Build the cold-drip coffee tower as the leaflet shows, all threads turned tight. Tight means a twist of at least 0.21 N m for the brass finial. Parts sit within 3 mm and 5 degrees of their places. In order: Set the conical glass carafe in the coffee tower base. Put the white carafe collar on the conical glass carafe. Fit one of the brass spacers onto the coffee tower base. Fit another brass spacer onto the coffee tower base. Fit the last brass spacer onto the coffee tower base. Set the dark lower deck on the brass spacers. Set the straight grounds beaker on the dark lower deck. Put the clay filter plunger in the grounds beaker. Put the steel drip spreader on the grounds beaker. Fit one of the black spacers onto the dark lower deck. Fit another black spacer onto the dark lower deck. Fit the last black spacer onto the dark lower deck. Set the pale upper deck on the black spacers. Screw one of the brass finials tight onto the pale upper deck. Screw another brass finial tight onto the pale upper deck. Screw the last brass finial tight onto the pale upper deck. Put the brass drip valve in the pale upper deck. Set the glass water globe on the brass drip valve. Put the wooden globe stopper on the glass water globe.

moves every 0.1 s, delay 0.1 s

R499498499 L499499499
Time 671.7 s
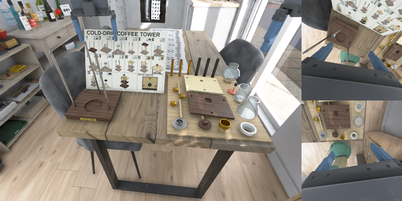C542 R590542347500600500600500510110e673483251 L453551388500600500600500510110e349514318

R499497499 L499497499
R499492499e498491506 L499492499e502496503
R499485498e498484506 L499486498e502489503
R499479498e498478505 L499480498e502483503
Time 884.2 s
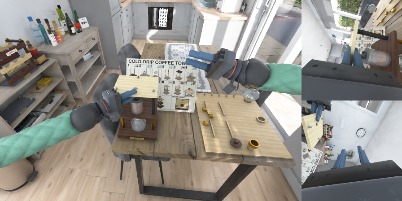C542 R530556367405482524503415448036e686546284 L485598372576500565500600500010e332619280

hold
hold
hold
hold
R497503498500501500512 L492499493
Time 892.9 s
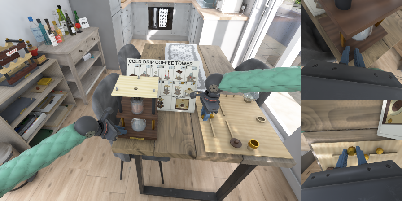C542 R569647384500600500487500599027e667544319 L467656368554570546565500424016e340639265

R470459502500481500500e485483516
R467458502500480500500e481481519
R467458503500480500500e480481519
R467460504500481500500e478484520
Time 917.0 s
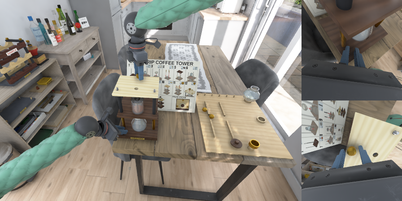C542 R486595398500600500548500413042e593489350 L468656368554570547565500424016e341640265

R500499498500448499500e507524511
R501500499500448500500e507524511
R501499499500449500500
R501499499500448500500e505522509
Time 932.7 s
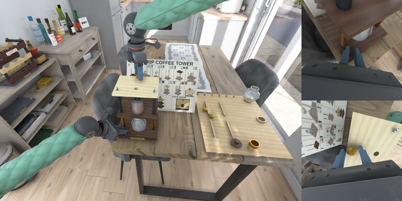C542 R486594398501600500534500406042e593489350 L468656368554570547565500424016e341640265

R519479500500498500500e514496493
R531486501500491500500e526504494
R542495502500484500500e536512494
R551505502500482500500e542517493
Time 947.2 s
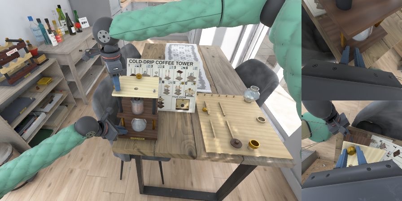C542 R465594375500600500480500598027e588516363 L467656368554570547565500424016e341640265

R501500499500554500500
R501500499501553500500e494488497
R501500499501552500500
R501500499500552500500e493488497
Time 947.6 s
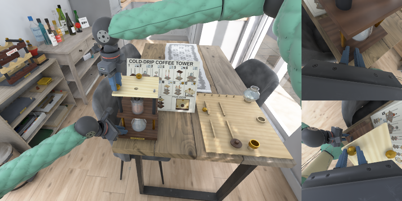C542 R465594375500600501547499588027e587511362 L467656368554570547565500424016e341640265

R501500499500552501500e492485496
R501500499500553500500
R501500499500553500500e491485495
R501500499501552500500
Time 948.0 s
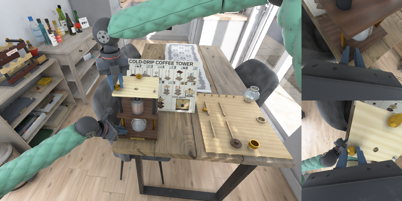C542 R465594375500600500598500520027e584501358 L467656368554570547565500424016e341640265

R501500499501553500500e490484494
R501500499500553501500
R501500499500554501500e489483493
R501500499500552500500
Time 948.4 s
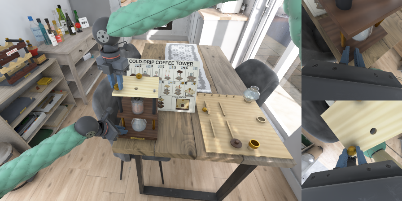C542 R465594375500600500588500452027e582495356 L468656368554570547565500424016e341640265

R501500499501552500500e485481492
R501500499501549500500
R501500499500531500500
R501500499500511500500
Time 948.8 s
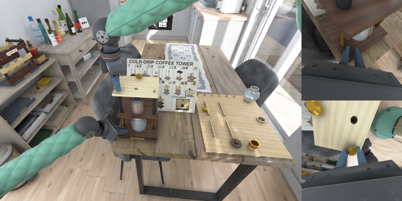C542 R465594375501600500535500406027e577486351 L468656368554570547565500424016e341640265

hold
hold
R501500499500499500515
hold
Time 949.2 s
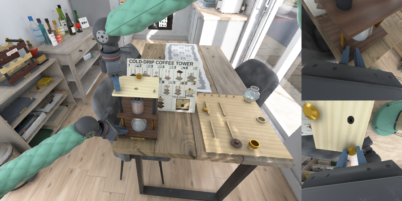C542 R465594375501600500530500405027e577485351 L468656368554570547565500424016e341640265

hold
hold
R502498499501496500500e497503502
R502498499500479500500e502511506
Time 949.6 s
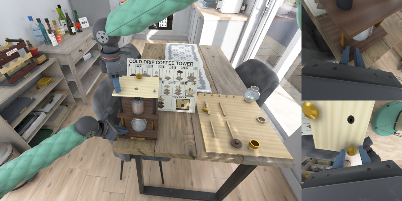C542 R465595375501600500533500406042e577484350 L468656368554570547565500424016e341640265

R501498499500460500500
R501499500500450500500e510528515
R501499500500449500500
R501499499500448500500e507526513
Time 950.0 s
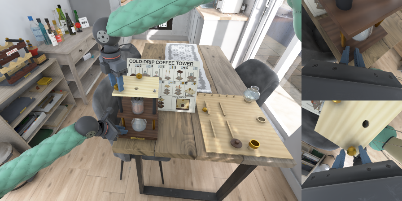C542 R465594375501600501584500446042e581493355 L468656368554570547565500424016e341640265

R501499498500448500500
R501498498500448500500e505523510
R501499499499450500500
R501499500500449500500e503522509
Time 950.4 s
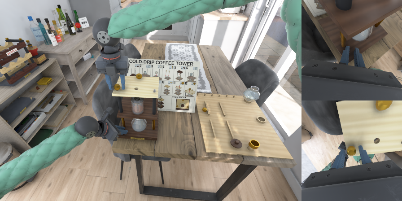C542 R465594375500600500598500521042e585502359 L468656368554570547565500424016e341640265

R501500500500449499500
R501499499500449499500e501520508
R501499499500449500500
R501499499500449500500e501520507
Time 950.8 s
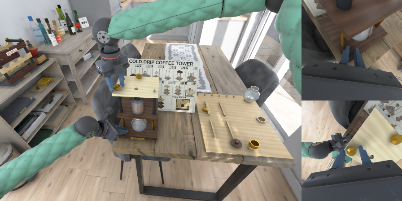C542 R465594375501600500564499577042e586508360 L468656368554570547565500424016e341640265

R501499499500449500500
R501498499500448500500e500518506
R501499499500448500500
R501499499500449500500e499516505
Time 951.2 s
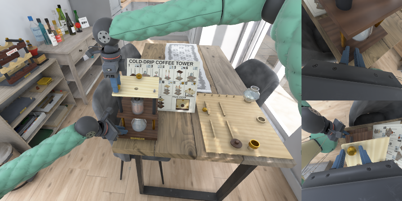C542 R465594375500600501493499600042e588515363 L468656368554570547565500424016e341640265

R501499499500449499500
R501498499500449500500e499514504
R501499499500448500500
R501499499500448500500
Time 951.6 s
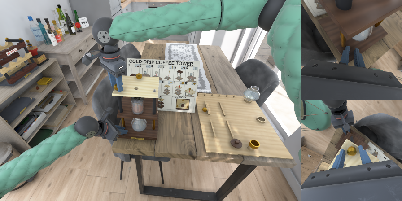C542 R465594375500600500425500567042e589520364 L468656368554570547565500424016e341640265

R501499499500449500500e499515504
R501499499500449500500
R501498499500448500500e499512503
R501499499500448500500
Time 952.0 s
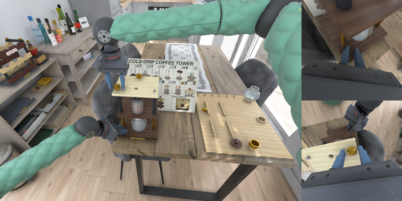C542 R465594375500600500401500487042e590526365 L468656368554570547565500424016e341640265

R501499499500448500500e499512503
R501499499500448500500
R501498499500453500500
R501499499500470500500
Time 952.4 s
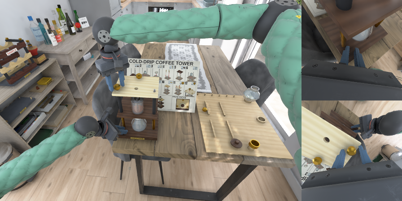C542 R465594375500600500437500423042e591531366 L468656368554570547565500424016e341640265

R501499499500489500500
hold
R501499499500500500479
hold
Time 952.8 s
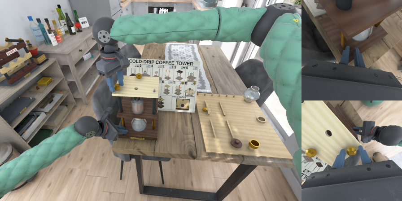C542 R465594375500600500445500417042e591532366 L468656368554570547565500424016e341640265

hold
hold
R501499499500504500500e499498500
R501499499500522500493e498496500
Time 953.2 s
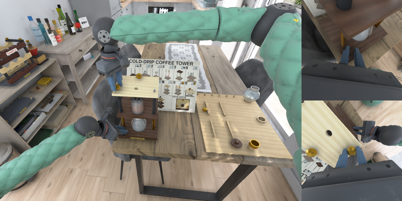C542 R465594375500600500443500418027e590531366 L468656368554570547565500424016e341640265

R501499499500541500504
R501499499500551500500e496495500
R501499499501552500500
R501499499501553500500e496492499
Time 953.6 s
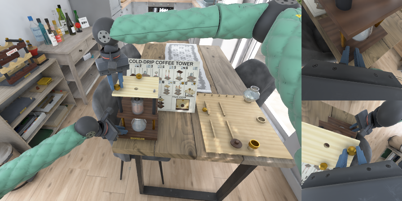C542 R465594375500600500407500464027e590529366 L468656368554570547565500424016e341640265

R501499499500552501500e497490498
R501499499500553501500
R501499499500553500500e496492499
R501499499500553500500
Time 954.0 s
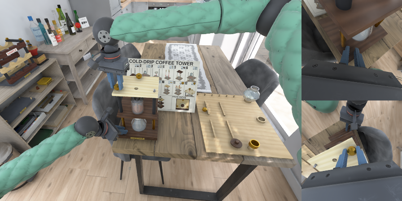C542 R465594375500600500409500540027e590524365 L468656368554570547565500424016e341640265

R501499499501553500500e496489498
R501499499501553500500
R501499499500553500500e495489498
R501499499500553501500
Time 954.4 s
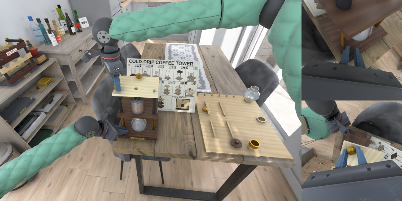C542 R465594375501600501474500596027e588517363 L468656368554570547565500424016e341640265

R501499499500553501500e494490498
R501499499500552500500
R501499499501552500500e493487497
R501499499501552500500
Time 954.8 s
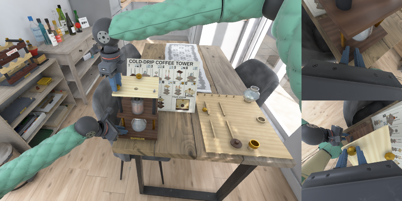C542 R465594375501600500541499591027e587512362 L468656368554570547565500424016e341640265

R501499499500553501500e493486496
R501499499500552501500
R501499499500553500500e491485495
R501499499500553500500
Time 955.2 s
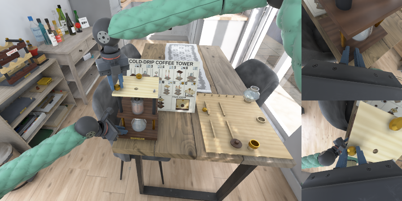C542 R465594375501600500597499526027e585503359 L468656368554570547565500424016e341640265

R501499499501553500500e491485495
R501499499501552500500e490483494
R501499499500553501500
R501499499500553501500e488483493
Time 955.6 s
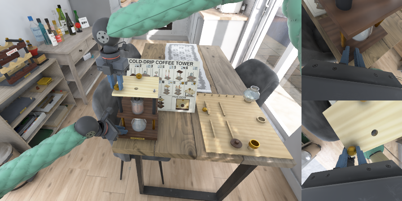C542 R465594375500600500586500450027e582494356 L468656368554570547565500424016e341640265

R501499499500552500500
R501498499501553500500e484480491
R501498499501550500500
R501498499500531500500
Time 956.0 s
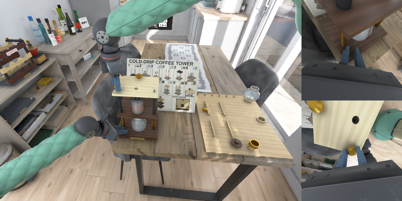C542 R465594375500600500528500404027e577485351 L468656368554570547565500424016e341640265

R501498499500512500500
hold
hold
R501498499500499500515
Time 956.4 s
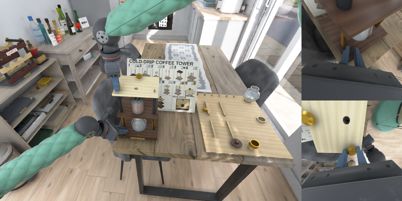C542 R465594375501600500518500402027e576484350 L468656368554570547565500424016e341640265

hold
R501498499500500500500
hold
R501499499500496500500e497504503
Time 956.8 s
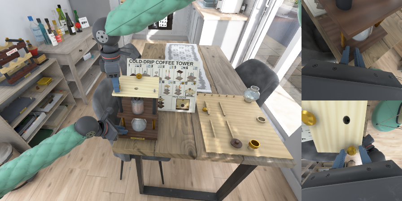C542 R465594375501600500518500402042e576484350 L468656368554570547565500424016e341640265

R501499499500478500500e502513508
R501499499500459500500
R502500500500449500500e510528515
R502500500500447500500
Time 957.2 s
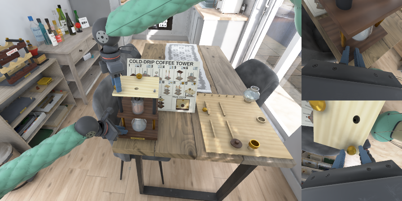C542 R465594375501600501564500423042e580490354 L468656368554570547565500424016e341640265

R501499499500448500500e507527513
R501499499500448500500e505524511
R501498499500448499500
R501499498500447499500e504525511
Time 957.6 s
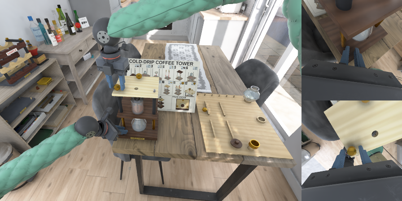C542 R465594375500600501598500481042e583497356 L468656368554570547565500424016e341640265

R501499499500447500500e504524510
R501499499499448500500
R501499499499447500500e503522508
R501499499500448500500
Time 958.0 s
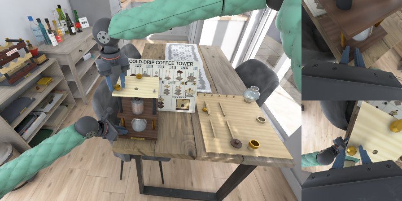C542 R465594375500600500582499557042e586506360 L468656368554570547565500424016e341640265

R501499499500447500500e501519507
R501499499500446500500
R501499499500448500500e501518506
R501499500500449500500
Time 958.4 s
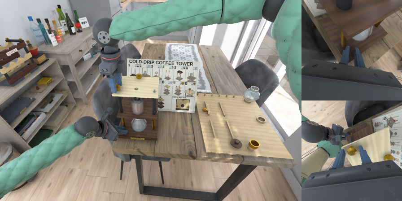C542 R465595375500600500507500600042e588515363 L468656368554570547565500424016e341640265

R501499500500448500500e500517505
R501499499501447500500
R501499498501447500500e498517505
R501499499500447499500
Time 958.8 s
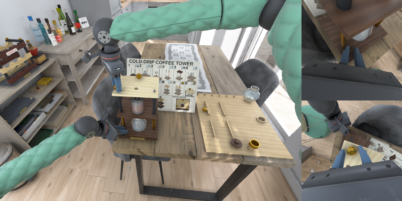C542 R465594375500600501443499582042e589519364 L468656368554570547565500424016e341640265

R501499499500448499500e500514504
R501499499500447500500
R501498499500447500500e499515504
R501499499500447500500
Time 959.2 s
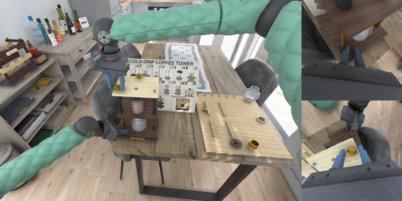C542 R465594375500600501401500517042e590525365 L468656368554570547565500424016e341640265

R501499499500447500500e498513503
R502499499500447500500
R501498499500447500500e497513503
R501499499500451500500
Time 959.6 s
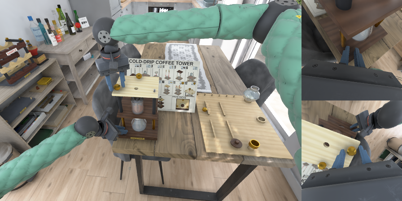C542 R465594375500600500424500435042e591531366 L468656368554570547565500424016e341640265

R501499500500468500500
hold
R501499499e497498500
R501499499500500500478e498498500
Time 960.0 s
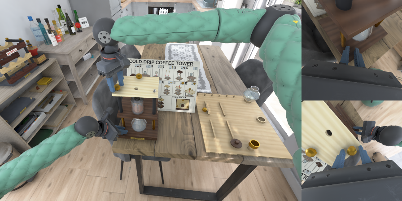C542 R465595375500600500445500416042e591533367 L468656368554570547565500424016e341640265

Re497502501
R501498499
hold
R501499499500504500500
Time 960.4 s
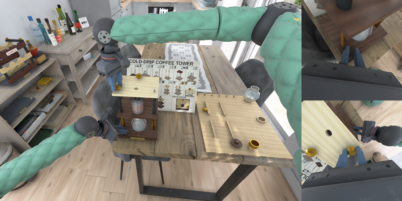C542 R465594375500600500445500416027e591531366 L468656368554570547565500424016e341640265

R501499499500522500500
R501499499500542500500e497496500
R501499499500551500504
R501499499501552500500e498492499
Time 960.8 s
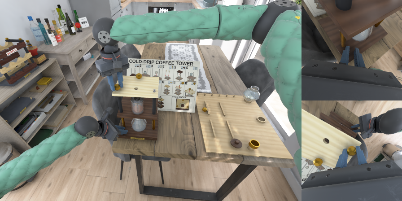C542 R465594375500600500416500445027e590530366 L468656368554570547565500424016e341640265

R501499499501553500500
R501499499500553500500e497492499
R501499499500553501500
R501499499500552501500e496492499
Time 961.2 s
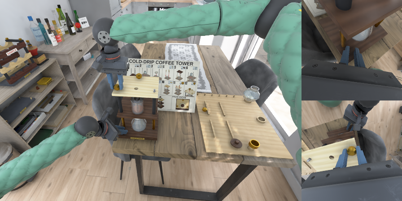C542 R465594375500600500402500522027e590526365 L468656368554570547565500424016e341640265

R501499499500552501500
R501499499500552500500e496489498
R501499499500553500500
R501499499501553500500
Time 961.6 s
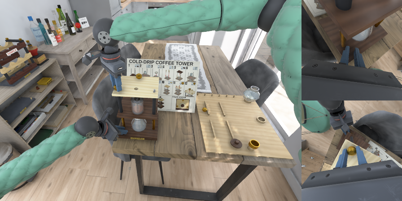C542 R465595375500600500446500584027e589520364 L468656368554570547565500424016e341640265

R501499499501553500500e495489498
R501498499500553500500
R501498499500553501500e494488497
R501498499501553501500
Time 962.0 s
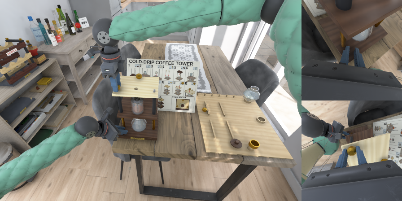C542 R465595375500600500532500595027e588513362 L468656368554570547565500424016e341640265

R501498499501552500500e493487497
R501498499500552500500e492487497
R501498499500553500500e492485496
R501498499500552500500
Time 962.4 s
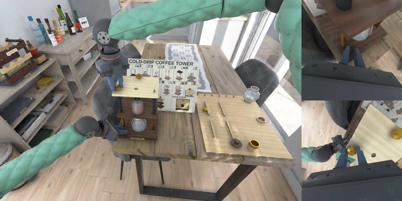C542 R465595375501600500585499553027e586508361 L468656368554570547565500424016e341640265

R501498499500553500500e491485495
R501498499501552500500
R501498499501553500500e490483494
R501498499501554501500
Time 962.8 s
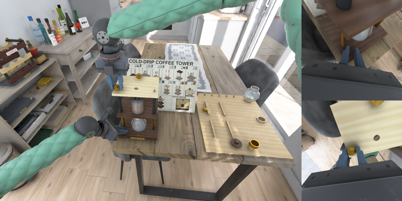C542 R465595375501600500595499469027e583498357 L468656368554570547565500424016e341640265

R501498499500554501500e488482493
R501498499500553501500
R501498499500552500500e486482492
R501498499501549500500
